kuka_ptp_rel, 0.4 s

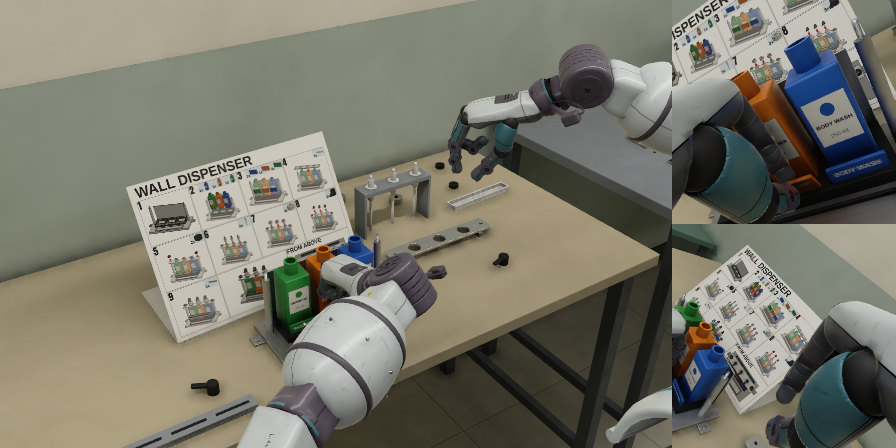R joints 121 42 -68 101 79 -58 14, 821 -33 1083, 19 20 -96, 66 69 28, 5, tips 21 40 153, 24 76 155, 9 54 93. L joints 94 52 -66 115 18 -79 79, 825 230 854, 36 4 -93, -89 -28 -36, 0, tips 21 -48 153, 25 -70 155, 9 -55 79. Torso joints 318. Base. Camera -122 672 1671, 77 -36 -52, -43 -90 -2

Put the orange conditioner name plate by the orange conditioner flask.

R: GRIP(5.1)
L: PTP_REL {A1 -2.00, A2 0.66, A3 -0.27, A4 1.78, A5 -7.40, A6 1.41, A7 3.18}
L: GRIP(3.5)
L: SET_thumb({thumb_x -0.2, thumb_y 6.9, thumb_z 0.1})
L: SET_index({index_x -1.2, index_y -8.4, index_z -0.5})
L: SET_middle({middle_x 0.0, middle_y 0.6, middle_z 4.0})
